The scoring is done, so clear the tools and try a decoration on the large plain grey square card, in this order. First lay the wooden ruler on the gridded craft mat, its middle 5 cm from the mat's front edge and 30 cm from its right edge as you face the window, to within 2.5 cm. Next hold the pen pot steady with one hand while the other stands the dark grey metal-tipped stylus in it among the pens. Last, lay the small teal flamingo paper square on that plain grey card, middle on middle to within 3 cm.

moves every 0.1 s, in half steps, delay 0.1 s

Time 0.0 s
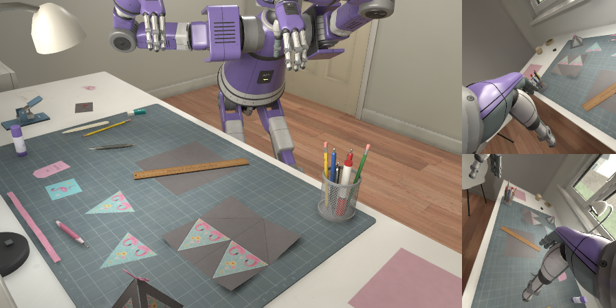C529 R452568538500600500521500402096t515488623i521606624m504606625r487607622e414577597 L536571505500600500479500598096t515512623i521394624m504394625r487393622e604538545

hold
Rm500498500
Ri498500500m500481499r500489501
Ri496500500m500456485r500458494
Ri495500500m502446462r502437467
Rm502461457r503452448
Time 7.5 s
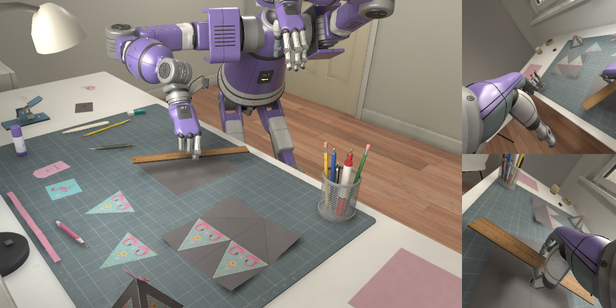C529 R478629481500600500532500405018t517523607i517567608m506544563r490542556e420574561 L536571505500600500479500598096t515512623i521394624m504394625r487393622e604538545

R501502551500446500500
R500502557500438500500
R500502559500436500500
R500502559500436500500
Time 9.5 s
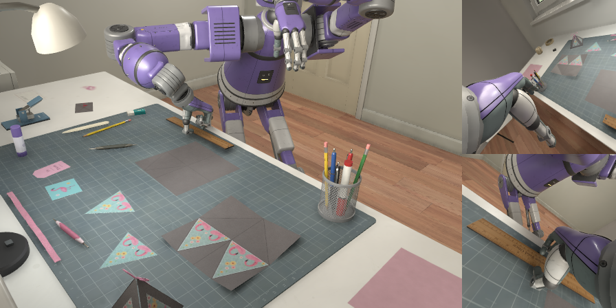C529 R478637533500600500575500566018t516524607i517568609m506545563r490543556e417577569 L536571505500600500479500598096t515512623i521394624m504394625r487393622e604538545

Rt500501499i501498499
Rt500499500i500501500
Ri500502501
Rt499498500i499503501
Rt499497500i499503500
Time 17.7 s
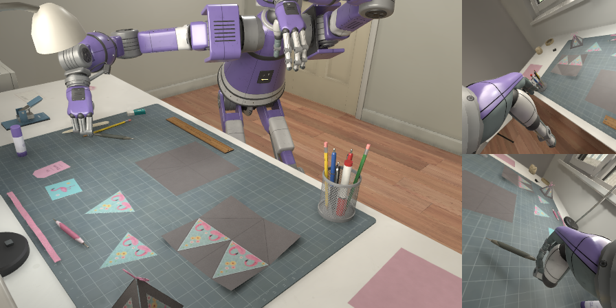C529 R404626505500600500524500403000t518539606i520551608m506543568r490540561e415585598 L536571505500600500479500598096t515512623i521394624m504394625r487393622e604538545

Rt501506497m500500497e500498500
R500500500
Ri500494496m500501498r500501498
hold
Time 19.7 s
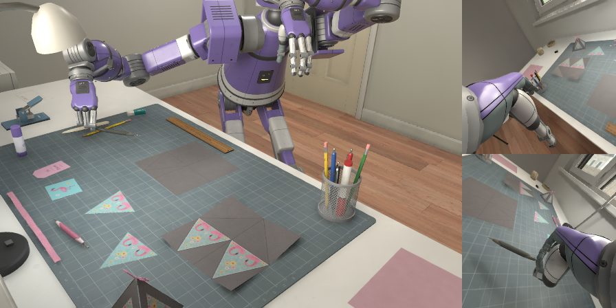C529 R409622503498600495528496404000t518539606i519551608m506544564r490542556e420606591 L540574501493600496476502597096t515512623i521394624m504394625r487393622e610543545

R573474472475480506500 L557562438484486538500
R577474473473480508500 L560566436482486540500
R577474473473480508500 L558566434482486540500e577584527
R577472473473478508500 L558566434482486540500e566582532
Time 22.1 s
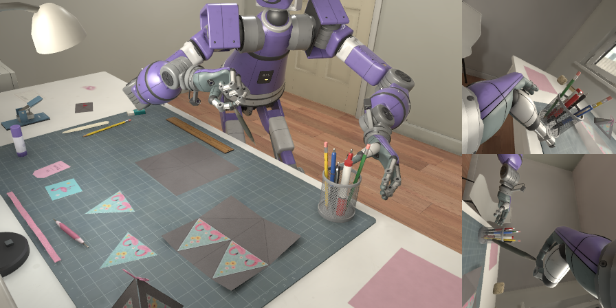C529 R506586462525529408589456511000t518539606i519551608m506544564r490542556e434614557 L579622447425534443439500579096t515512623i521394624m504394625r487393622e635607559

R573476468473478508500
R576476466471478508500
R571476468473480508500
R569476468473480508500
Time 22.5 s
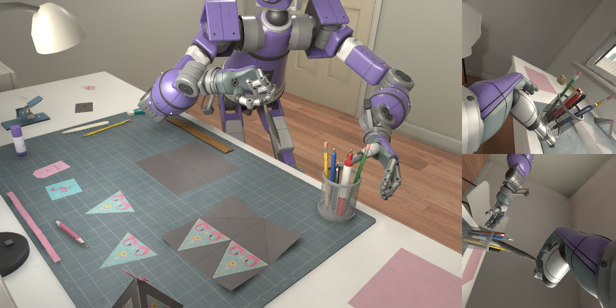C529 R523580455540511409588466534000t518539606i519551608m506544564r490542556e449618543 L579623447425534443439500579096t515512623i521394624m504394625r487393622e635608559

R565478471475482508500
R554482475479486507500
R539486483485490504500
R524490489492494503500
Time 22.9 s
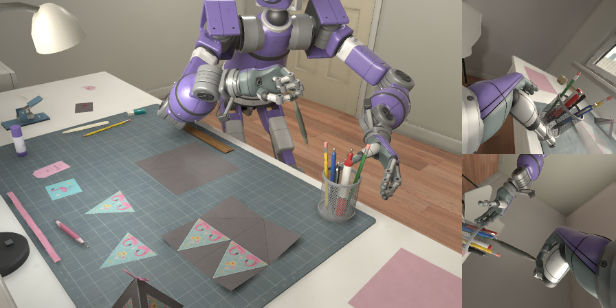C529 R538575449551498414584479551000t518539606i519551608m506544564r490542556e464618532 L579623447425534443439500579096t515512623i521394624m504394625r487393622e635607559

R513496494496496501500
hold
hold
hold
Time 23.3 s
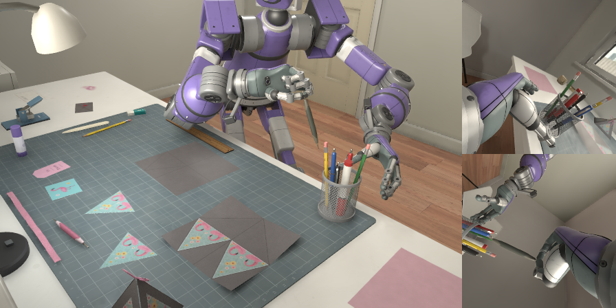C529 R542574448555494416582482555000t518539606i519551608m506544564r490542556e468616530 L579623447425534443439500579096t515512623i521394624m504394625r487393622e635607559

hold
hold
R498500500
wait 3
Re484490500
R500500500498500500500e462472501
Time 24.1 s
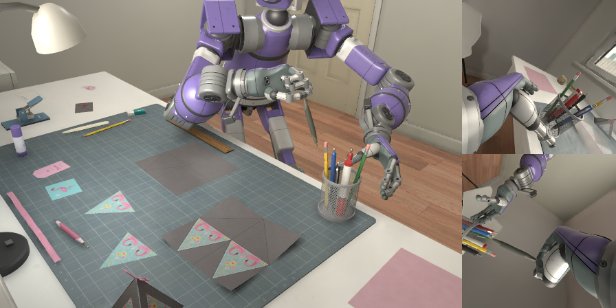C529 R541574448554494416582482554000t518539606i519551608m506544564r490542556e468616530 L579622447425534443439500579096t515512623i521394624m504394625r487393622e635607559

Re452462499
Re454458499
Re458456500
Rt500505497i501493495m500501499r500501500e464456499
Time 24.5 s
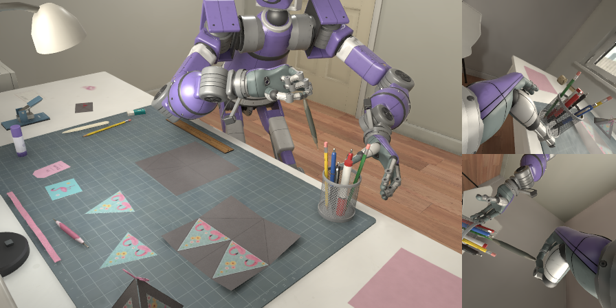C529 R541574448554494416582482554000t518539606i519551608m506544564r490542556e459609530 L579623447425534443439500579096t515512623i521394624m504394625r487393622e635608559

Re470460500
Re476464499
Ri497496496
hold
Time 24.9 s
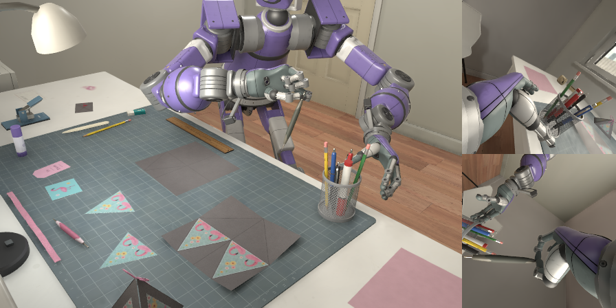C529 R541574448554494416582482554000t517539606i524548607m506545563r490543556e452600529 L579623447425534443439500579096t515512623i521394624m504394625r487393622e635608559

R500500500
hold
Rt503505498
R500500500500502500500 L498500498t500497501i500503501m500504500r500504500
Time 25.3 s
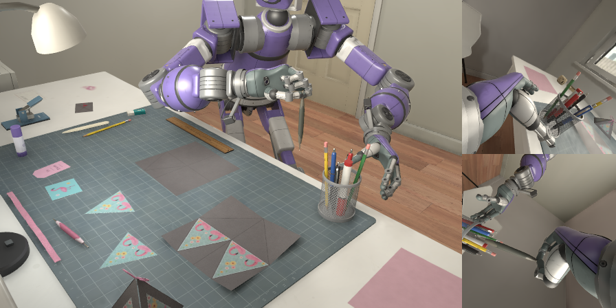C529 R541574448554494416582482554000t516539606i520551608m506545563r490543556e451600529 L579622447425534443439500579096t515512623i521394624m504394625r487393622e635608559

R500500500501506496500 L491502493t500496501i500505501m500505500r500505500
R502502500501512492500 L480504487t500496501m500505500r500504500
R502502498500520488500 L469506477t500496501i500503501m500502500r500502500e471498478
R504500501499526482500 L464508471t500499500i500501500
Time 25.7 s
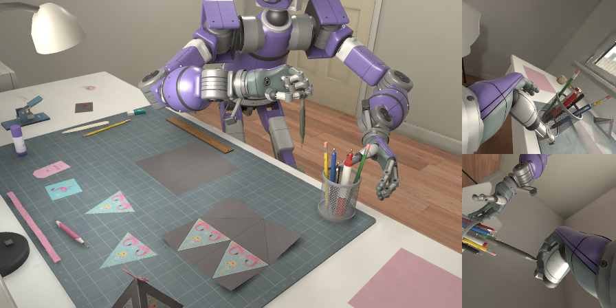C529 R541574448551493415583480552000t516539606i520551608m506545563r490543556e451601530 L577623446425534443439500579095t515509624i521399625m504398625r488398622e633608558

R504500501499530478500 L462506470i500501500
R504500501499532478500 L462508472i500499500
R504498501499532480500 L464506473
R504498499499532480500 L467506475
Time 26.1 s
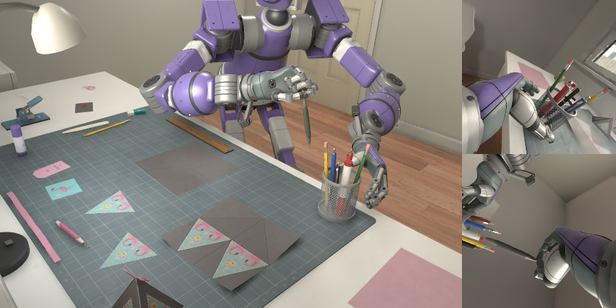C529 R541573447529486405589467532000t516539606i520551608m506545563r490543556e451605532 L569625439425534443439500580093t515507624i521400626m504399625r488399622e624608552

R504498499499532478500 L476504482
R504500499499528480500 L487502490i500499499
R502502500500520486500 Li500498499
R502500500501514492500t504505498i501493495e511502494 L498500500
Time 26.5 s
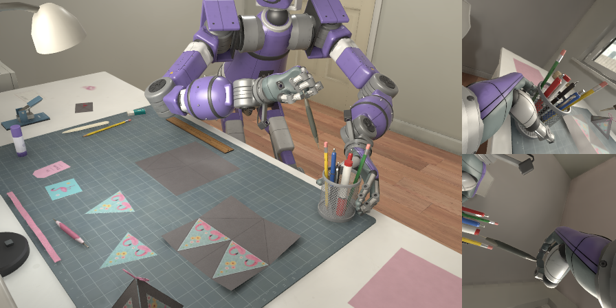C529 R541573447505484401587453512000t516539606i520551608m506545563r490543556e455608531 L563625435425534443439500579093t515507624i521400626m504399625r488399622e618608548

Li500498499
Li500497499
Li500496498
hold
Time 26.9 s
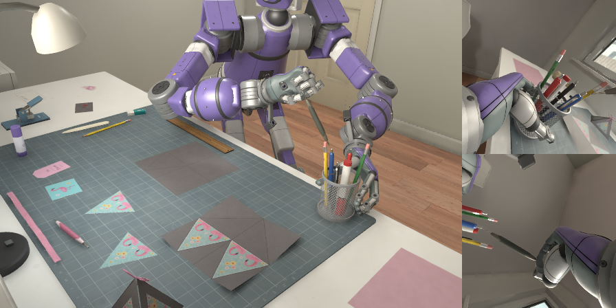C529 R541573447498484401586450507000t518539606i519551608m506545563r490543556e457608530 L563625435425534443439500579092t515507624i521401626m504399625r488399622e618609548

Li501495497
Li501495497
Li501494497
R502498498 Li500496498
Li500497499
hold
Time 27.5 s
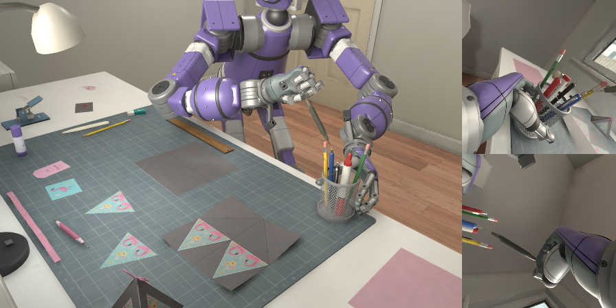C529 R541573447498484401586450507000t518539606i519551608m506545563r490543556e457608530 L563625435425534443439500579093t515507624i521400626m504399625r488399622e618609548

hold
Lt500498500i500500499m500502500r500502500
Li500501499
Li500500499m500502500
Lt500496501i500496499r500503500
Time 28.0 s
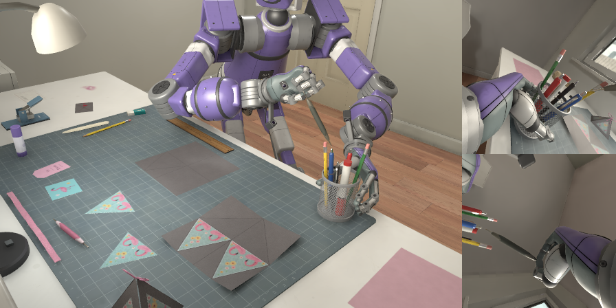C529 R541573447498484401586450507000t518539606i519551608m506545563r490543556e457608530 L563626435425534443439500579090t515506624i521402627m504400625r488400622e618609548

Lt500492501i500497499m500502500
Lt500488501i500501500m500503500r500501500
Lt500490501m500503500
Lt500505499i500498499m499500500
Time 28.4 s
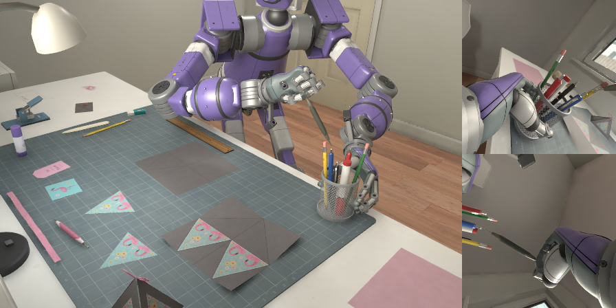C529 R541573447498484401586450507000t518539606i519551608m506545563r490543556e457608530 L563625435425534443439500579081t515498625i521402626m504403625r488403622e618609548

Lt500504499m500501500r500504500
Lt500499500i500499500m500502500r500502500
Lt500491501i500504501m500503500
Lt500503500i500504500m501500500r500499500
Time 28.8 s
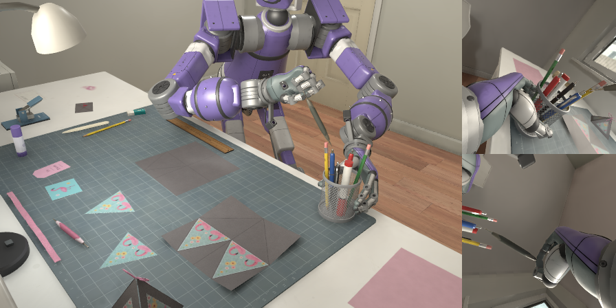C529 R541573447498484401586450507000t518539606i519551608m506545563r490543556e457608530 L563626435425534443439500579081t515499625i521400626m504405625r488405622e618609548

Lt500505499i500501499r500501500
Lt500501499i500497499m500501500r500503500
Lt500494500i500499500m500503500r500501500
Lt500488500i500504501m500505500
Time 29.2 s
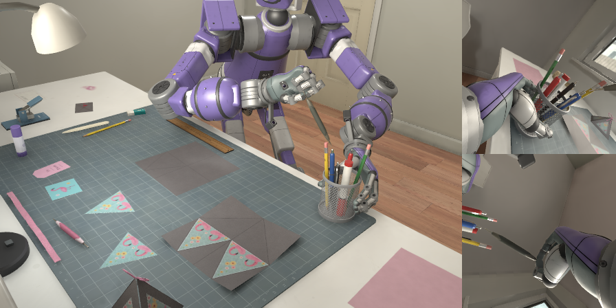C529 R541573447498484401586450507000t518539606i519551608m506545563r490543556e457608530 L563626435425534443439500579081t515499625i521403626m505405625r488406622e618609548

Lt500492500i500504501m500504500r500503500
Lt500491500i500504501m500505500
Lm500506500r500502500
Lt500490500i500504500m500507500r500502500
hold
Rt502505499
Li500502500
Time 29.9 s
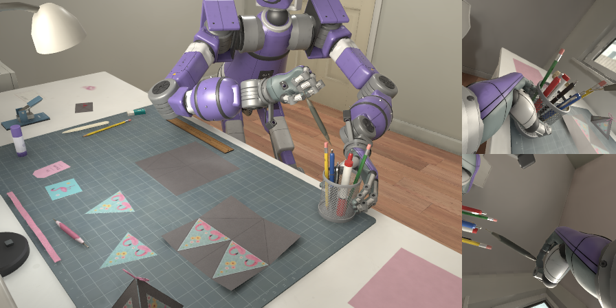C529 R541573447498484401586450507000t518539606i519551608m506545563r490543556e457608530 L563625435425534443439500579073t515495625i521406626m504407625r488407621e618609548

Lt500492500i500501500m500506500
R500500500499502504500 Lt500493500m500505500
R502500498503504510500 Lt500494500i500501500
R503498494505504519500e484448486
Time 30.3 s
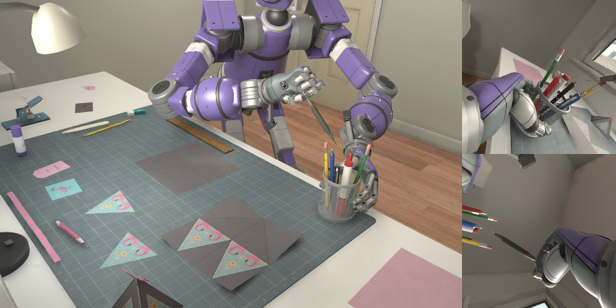C529 R541573447498484401587450507000t518539607i519551608m506545563r490543556e457608530 L563626435425534443439500579074t515495625i521406626m504407625r488407621e618609548

R503498492506506525500e480426481 Lt500495500i500499500
R503500492508508527500e484422482 Lt500496500m500504500
R501500492508508525500e490428484 Lr500501500
R501500494507506519500e493446491 Li500501500
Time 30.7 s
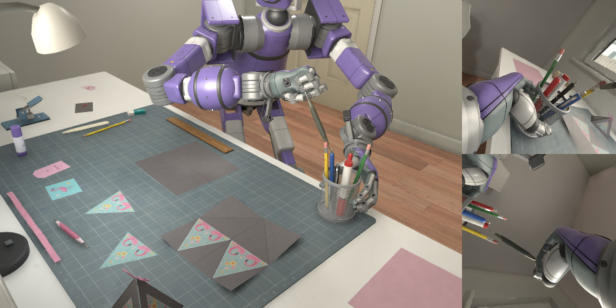C529 R542573445496487401594466500000t518539607i519551608m506545563r490543556e454594526 L563625435425534443439500579075t515496624i521405626m504407625r488407621e618609548

R501500496505502511500 Lt500494500
R500500498501500504500
Lt500495500
Lt500497500
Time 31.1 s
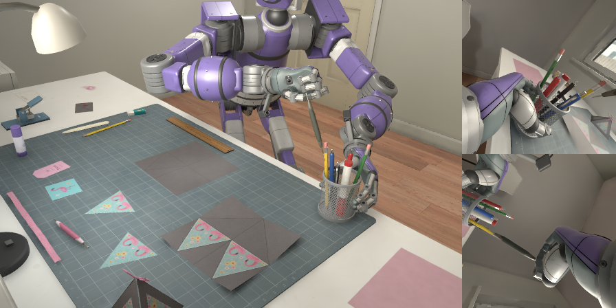C529 R542573444494490401597476497000t518539607i519551608m506545563r490543556e453587525 L563625435425534443439500579074t515496624i521406626m504407625r488407621e618609548

Li500499500
R502500500502500500500 Lt500498501m500503500
R504500501e503486496 Li500499500
R508502499504498503500e501478496
R512504498505496505500e501476496 Lt500492500i500502500m500504500r500502500
